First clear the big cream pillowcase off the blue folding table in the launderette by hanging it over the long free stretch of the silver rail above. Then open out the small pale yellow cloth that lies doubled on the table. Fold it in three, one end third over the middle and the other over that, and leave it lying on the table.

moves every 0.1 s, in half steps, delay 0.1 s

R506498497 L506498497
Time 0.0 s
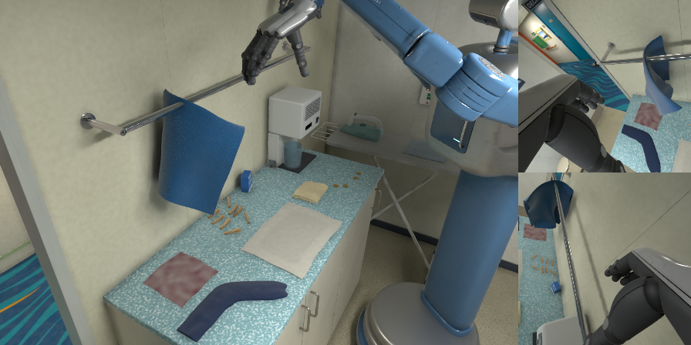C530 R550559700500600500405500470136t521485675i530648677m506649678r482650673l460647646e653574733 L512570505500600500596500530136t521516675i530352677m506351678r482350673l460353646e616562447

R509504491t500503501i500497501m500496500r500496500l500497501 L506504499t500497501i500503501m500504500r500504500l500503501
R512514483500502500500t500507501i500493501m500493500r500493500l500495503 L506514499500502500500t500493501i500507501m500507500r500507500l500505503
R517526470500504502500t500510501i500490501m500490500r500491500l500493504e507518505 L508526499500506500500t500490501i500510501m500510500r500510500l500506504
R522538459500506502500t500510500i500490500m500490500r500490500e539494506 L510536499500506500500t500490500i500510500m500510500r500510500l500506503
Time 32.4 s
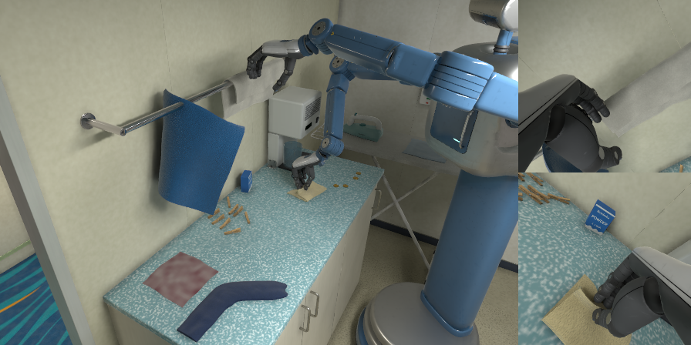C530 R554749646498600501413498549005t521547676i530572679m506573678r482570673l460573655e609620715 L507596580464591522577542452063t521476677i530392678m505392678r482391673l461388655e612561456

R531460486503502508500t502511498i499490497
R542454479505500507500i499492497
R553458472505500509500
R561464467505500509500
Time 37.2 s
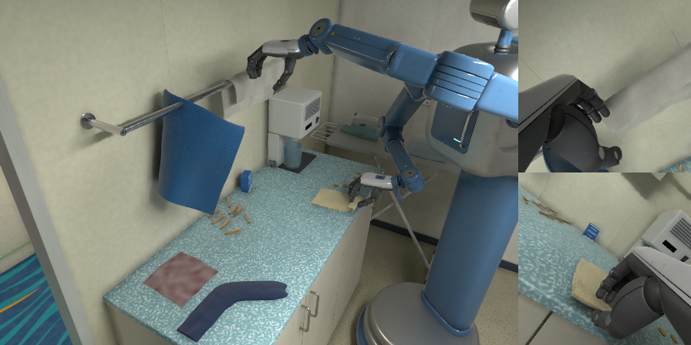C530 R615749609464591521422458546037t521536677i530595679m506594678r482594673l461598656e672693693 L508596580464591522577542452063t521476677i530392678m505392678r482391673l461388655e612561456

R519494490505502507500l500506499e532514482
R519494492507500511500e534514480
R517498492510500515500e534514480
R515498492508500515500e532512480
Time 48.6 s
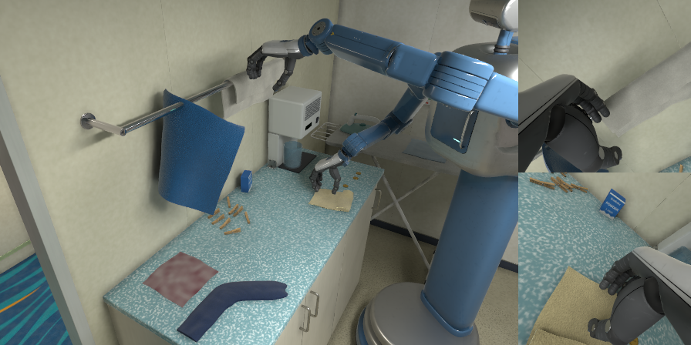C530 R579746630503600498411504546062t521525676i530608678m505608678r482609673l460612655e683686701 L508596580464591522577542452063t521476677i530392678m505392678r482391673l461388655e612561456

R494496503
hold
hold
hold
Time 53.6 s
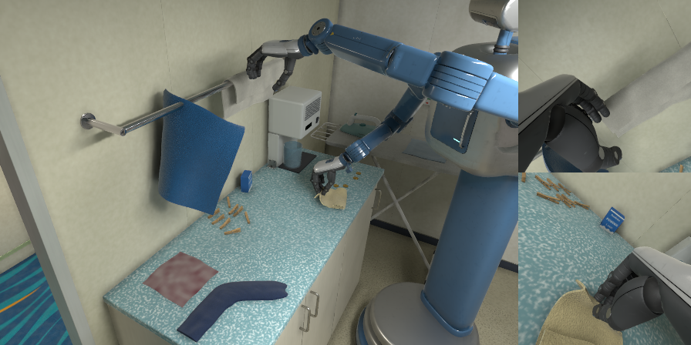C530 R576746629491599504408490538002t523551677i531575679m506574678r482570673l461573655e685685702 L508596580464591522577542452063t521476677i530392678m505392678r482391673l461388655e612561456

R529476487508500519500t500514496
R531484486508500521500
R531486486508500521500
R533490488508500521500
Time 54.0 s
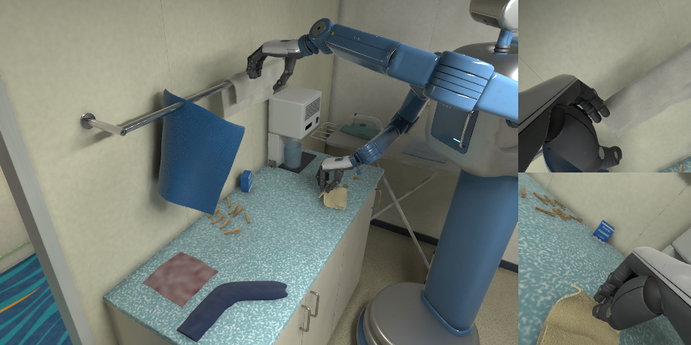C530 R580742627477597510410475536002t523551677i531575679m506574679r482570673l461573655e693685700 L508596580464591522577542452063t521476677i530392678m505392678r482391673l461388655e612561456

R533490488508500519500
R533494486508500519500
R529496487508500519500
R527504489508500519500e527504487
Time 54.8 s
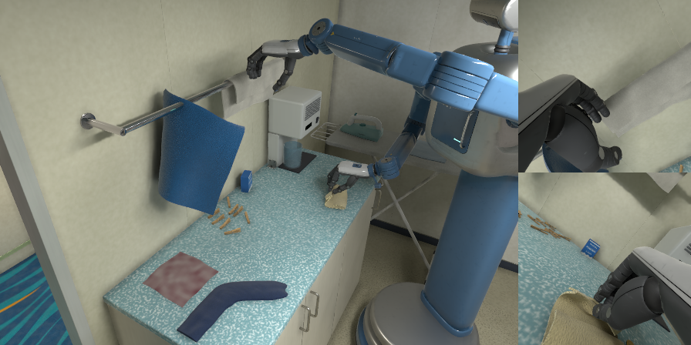C530 R589743624452586520421448532002t523552677i531575680m506575679r482570673l461573655e707686694 L508596580464591522577542452063t521476677i530392678m505392678r482391673l461388655e612561456

R521512492506500517500
R519510492506500515500
R515506492505500511500
R509504495503500506500
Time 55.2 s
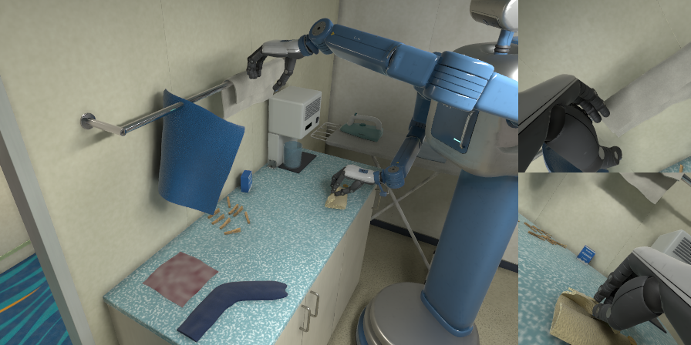C530 R592745623444579524427439530002t523552677i531575680m506575679r482570673l461573655e711687691 L508596580464591522577542452063t521476677i530392678m505392678r482391673l461388655e612561456

hold
hold
hold
hold
hold
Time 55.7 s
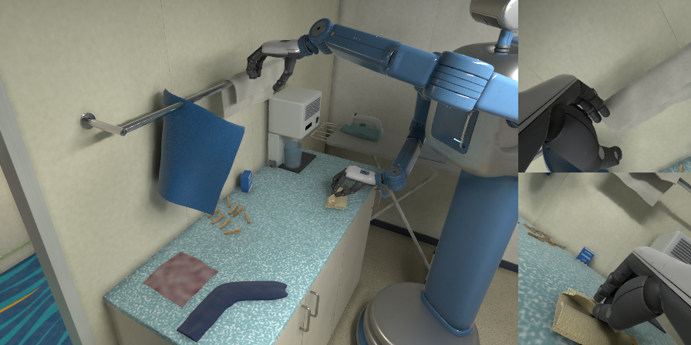C530 R592745622443579524427438530002t523552677i531575680m506575679r482570673l461573655e711688691 L508596580464591522577542452063t521476677i530392678m505392678r482391673l461388655e612561456

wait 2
R506496497t500512497i499491497m500496498r500501500l499501500
R508494497t499500499i499503500m500507500r500511501l498510501
R510492497t499484500i499521500m500517500r500522501l498524502
R508492497t499474500i499527500m500533501r499536501l499528501
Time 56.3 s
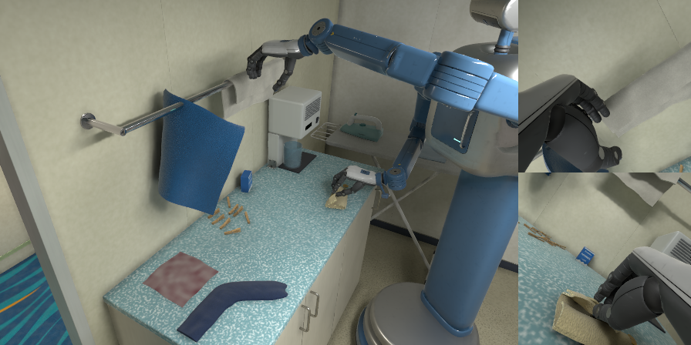C530 R593744622443579523427438530012t522548677i530581680m505583679r482582674l459585657e712687691 L508596580464591522577542452063t521476677i530392678m505392678r482391673l461388655e612561456

R509492495t499477500i500525499m500524499r501525499l502525499
R511492495i500514498r501514498l501515498
R519490492r501503499l501507499
R525490489m500501500
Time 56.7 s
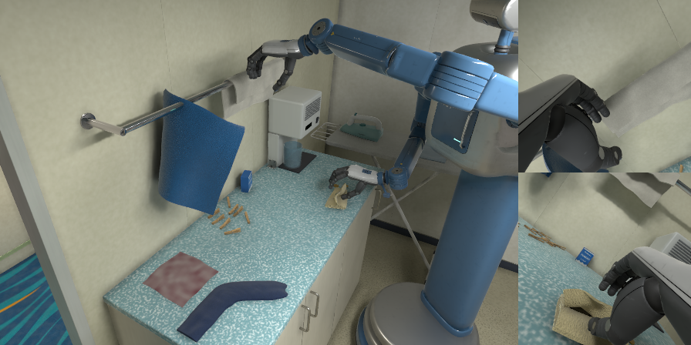C530 R595743621443579523427438530059t521526677i530607678m505607678r482608672l460610655e713687691 L508596580464591522577542452063t521476677i530392678m505392678r482391673l461388655e612561456

R531492488
R531488488
R531468486498500496500
R527446487497500490500e509488511
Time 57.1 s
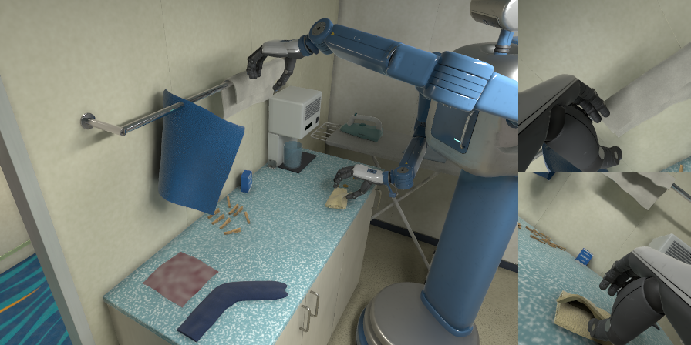C530 R601740619444579523427439530061t521525677i530607678m505607678r482608673l460611655e717686690 L508596580464591522577542452063t521476677i530392678m505392678r482391673l461388655e612561456

R521424492494500487500e506484515
R515416494494500485500e502488514
R509426495494500487500
R507448495497500492500
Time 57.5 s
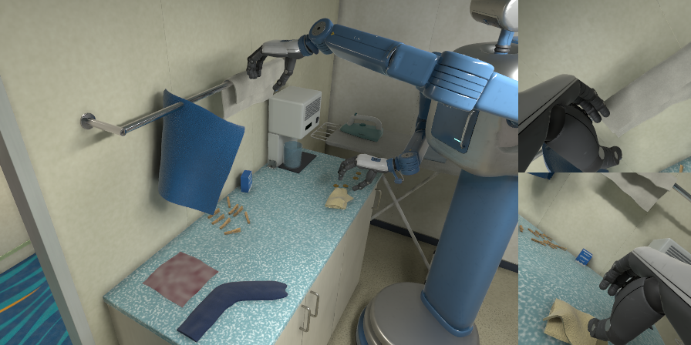C530 R605725617452586520421448532061t521525677i530607678m505607678r482608673l460611655e719683693 L508596580464591522577542452063t521476677i530392678m505392678r482391673l461388655e612561456

R506474497498500496500
hold
hold
hold
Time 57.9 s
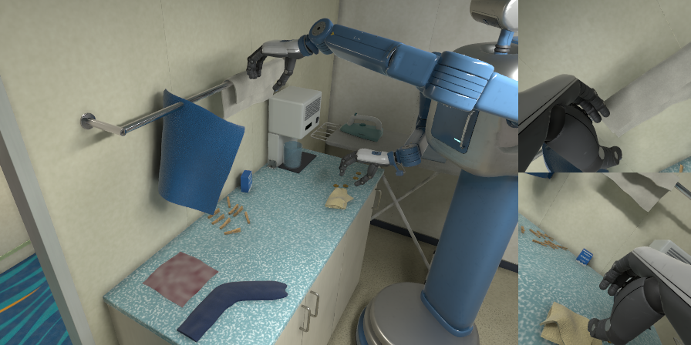C530 R605722617454587518420450533061t521525677i530607678m505607678r482608673l460611655e719682693 L508596580464591522577542452063t521476677i530392678m505392678r482391673l461388655e612561456

R504512500502504504500
R508530501503508506500
R512554503505514507500e513522468
R515568506505516509500
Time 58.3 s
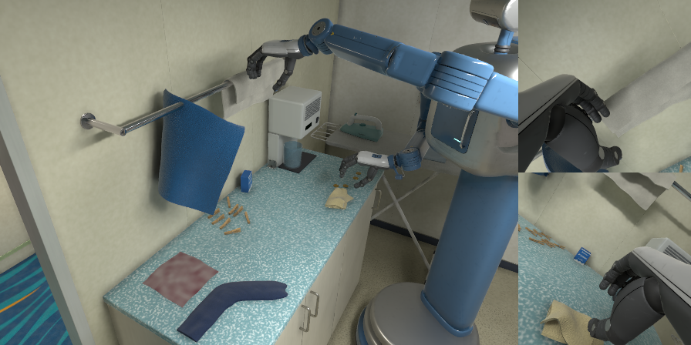C530 R606728618452585522423447536061t521525677i530607678m505607678r482608673l460611655e721684689 L508596580464591522577542452063t521476677i530392678m505392678r482391673l461388655e612561456

R515574506505518509500
R515572506505516509500
R511560505505512506500
R505546506502506502500
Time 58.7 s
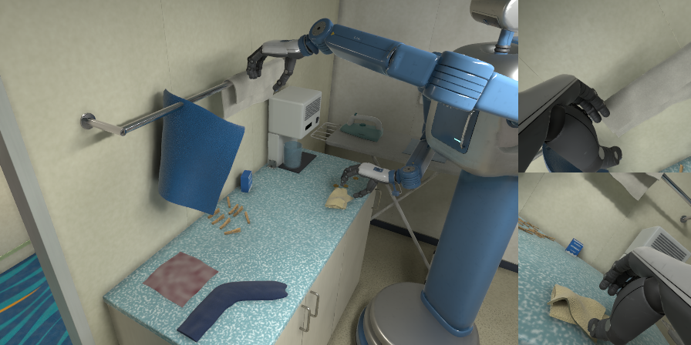C530 R608742620449581531431441542061t521525677i530607678m505607678r482608673l460611655e724689680 L508596580464591522577542452063t521476677i530392678m505392678r482391673l461388655e612561456

R497528506
R495518509e487504506
R495508511e485502510
R496502515
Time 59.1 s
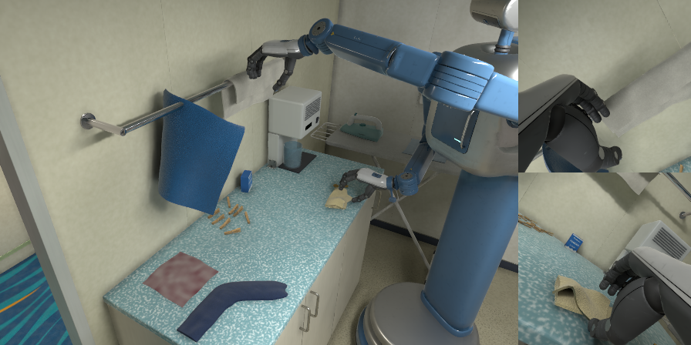C530 R607747622450581531431441542060t521526677i530607678m505607678r482608673l460611655e723690681 L508596580464591522577542452063t521476677i530392678m505392678r482391673l461388655e612561456

R496498517500498500500
R498498518
R502498518500496500500
R502496518
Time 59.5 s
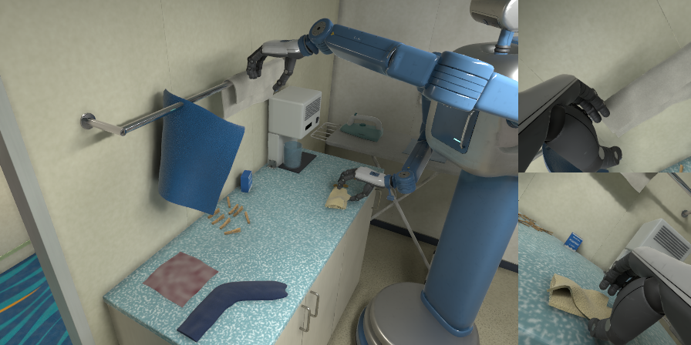C530 R606747625450581530430441542060t521526677i530607678m505607678r482608673l461611655e722687685 L508596580464591522577542452063t521476677i530392678m505392678r482391673l461388655e612561456

R500496518500496502500
R498496518502496502500
R498496518
R500494518500496500500
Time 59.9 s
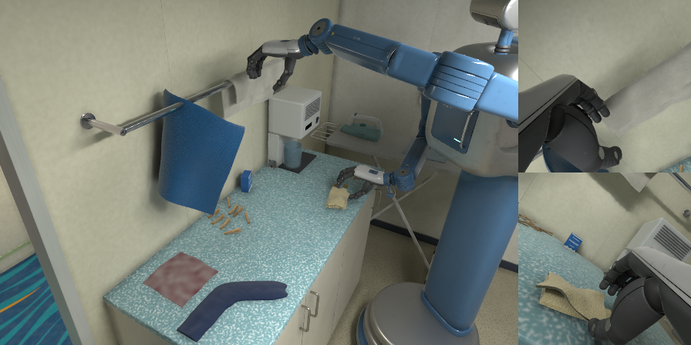C530 R605747629449581529430441539060t521526677i530607678m505607678r482608673l460611655e721684689 L508596580464591522577542452063t521476677i530392678m505392678r482391673l461388655e612561456

R500494518
R498494518500496500500
R498494516e485486524
R498492516500496500500e485486524
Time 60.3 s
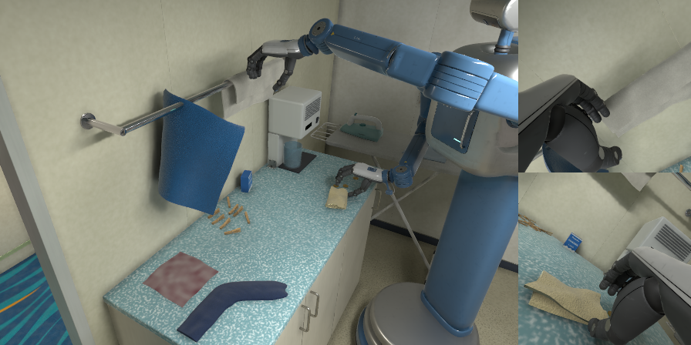C530 R604746633448581527429441538060t521526677i530607678m505607678r482608673l460611655e720680694 L508596580464591522577542452063t521476677i530392678m505392678r482391673l461388655e612561456

R498492514e488486521
R498494514502498500500
R499492508502498502500
R502496502
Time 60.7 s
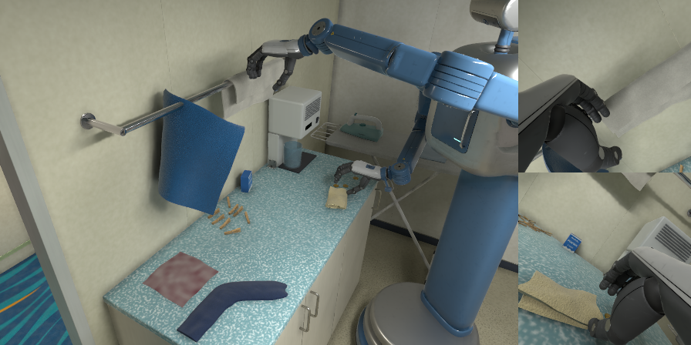C530 R603745636448581527428441536060t521526677i530607678m505607678r482608673l460611655e718678698 L508596580464591522577542452063t521476677i530392678m505392678r482391673l461388655e612561456

hold
hold
hold
R498498502
R494496505
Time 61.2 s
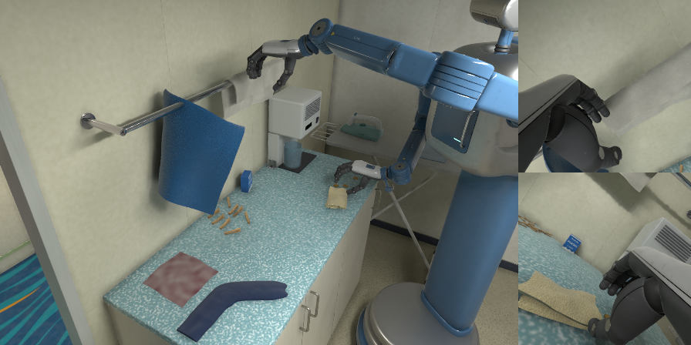C530 R603745636447581527428441536060t521526677i530607678m505607678r482608673l460611655e718677698 L508596580464591522577542452063t521476677i530392678m505392678r482391673l461388655e612561456

R493494505
R493492505
R494494505
R494494505
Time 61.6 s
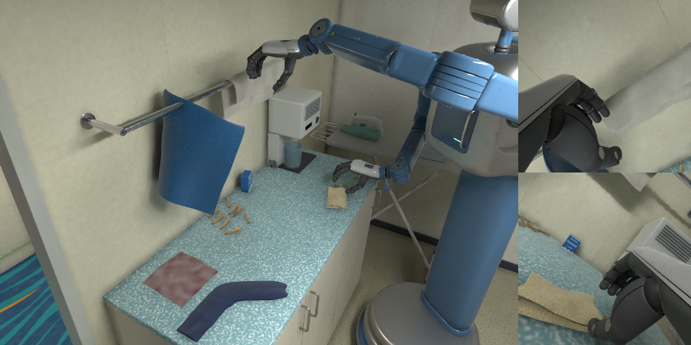C530 R602744637447581527428441536060t521526677i530607678m505607678r482608673l460611655e717677699 L508596580464591522577542452063t521476677i530392678m505392678r482391673l461388655e612561456

hold
hold
hold
hold
L504498498
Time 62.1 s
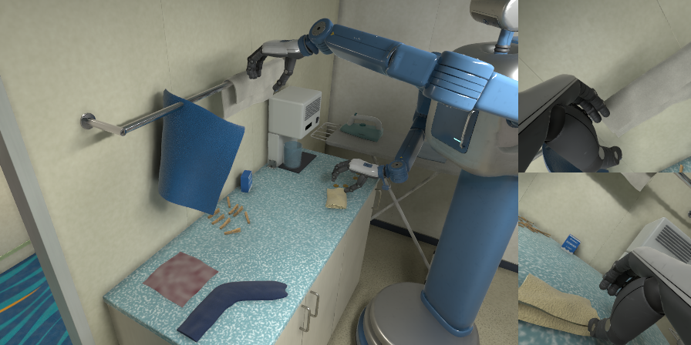C530 R601744638447581527428441536060t521526677i530607678m505607678r482608673l460611655e717677699 L508596580464591522577542452063t521476677i530392678m505392678r482391673l461388655e612561456

R502500500
Re496494496 L504500498e494498503
Re495484493 Le494492501
R504498498e495478489 Le492486499
Re495476489 Le492486499
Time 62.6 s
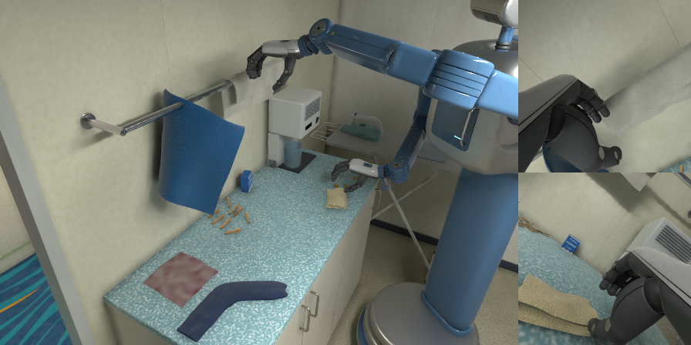C530 R601744638447581527428441536060t521526677i530607678m505607678r482608673l460611655e717674698 L507596580464591522577542452063t521476677i530392678m505392678r482391673l461388655e611559456

Re495476489 Le492486499
Re495478491 Le492486501
R502496500e495482493 L504496500e494488501
Re495488494 Le494492503
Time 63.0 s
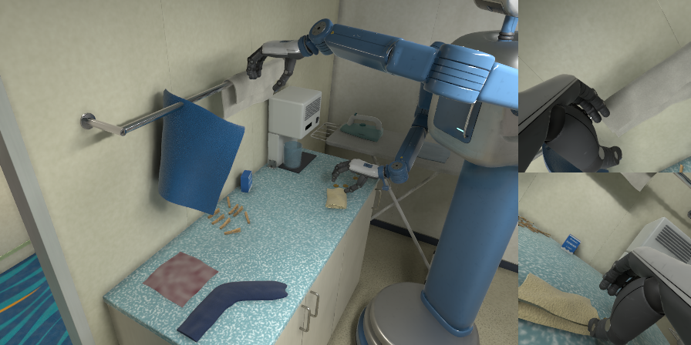C530 R601744638447580527428441536060t521526677i530607678m505607678r482608673l460611655e716669696 L508596580464591522577542452063t521476677i530392678m505392678r482391673l461388655e611556455

hold
hold
hold
hold
R506486497
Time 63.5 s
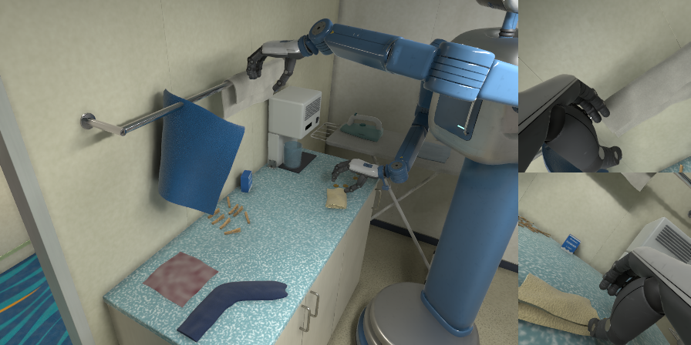C530 R601744638447581527428441536060t521526677i530607678m505607678r482608673l460611655e716669696 L508596580464591522577542452063t521476677i530392678m505392678r482391673l461388655e610555455

R509474495
R513456490498502498500
R517442488497506494500
R522428485495508493500e514490500
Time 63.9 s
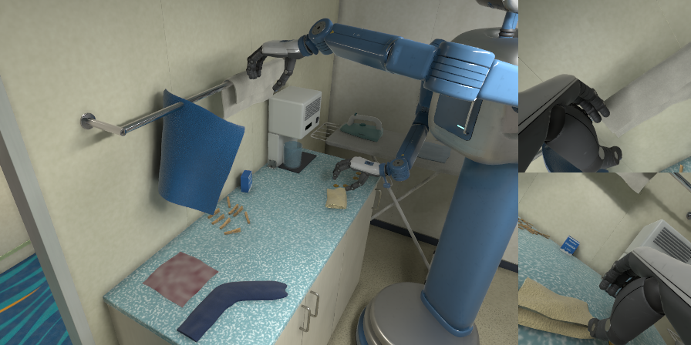C530 R602738637448581526428442537060t521526677i530607678m505607678r482608673l461611655e719667696 L508596580464591522577542452063t521476677i530392678m505392678r482391673l461388655e610555455

R524420483495508493500e514490498
R524420483497508494500e516494496
R522426485497508492500e517502490 L504498498
R519444488497506494500
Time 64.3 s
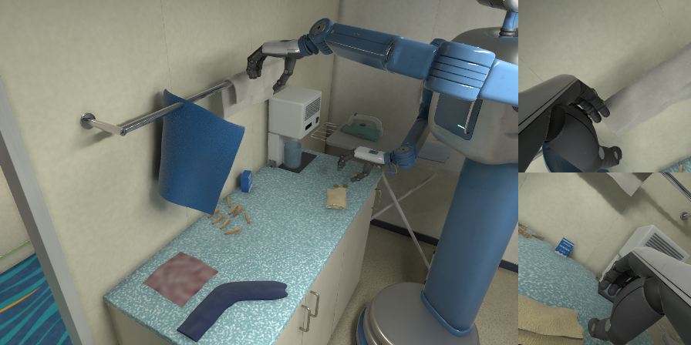C530 R607723634455585527427447543060t521526677i530607678m505607678r482608673l460611655e722665696 L508596580464591522577542452063t521476677i530392678m505392678r482391673l461388655e610555455

R513460492498504496500
R507480495
hold
R502498498
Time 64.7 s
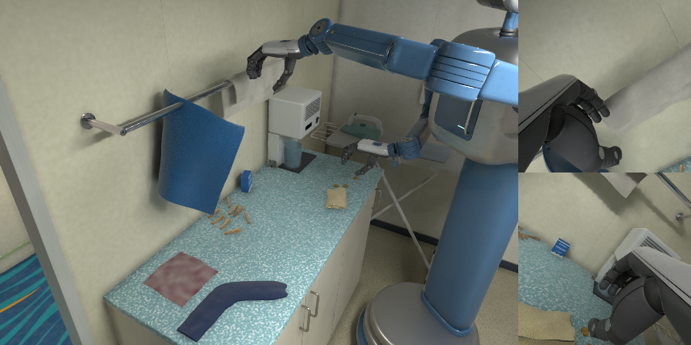C530 R609717632458587526426450546060t521526677i530607678m505607678r482608673l460611655e724665695 L508596580464591522577542452063t521476677i530392678m505392678r482391673l461388655e610555455

hold
hold
hold
hold
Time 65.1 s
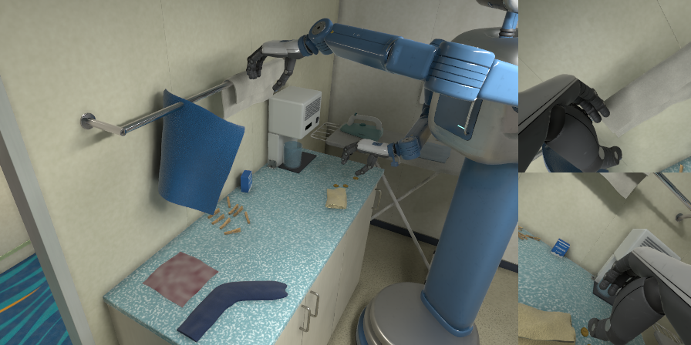C530 R609717632457587526426450546060t521526677i530607678m505607678r482608673l460611655e724665695 L508596580464591522577542452063t521476677i530392678m505392678r482391673l461388655e610555455

hold
hold
hold
hold
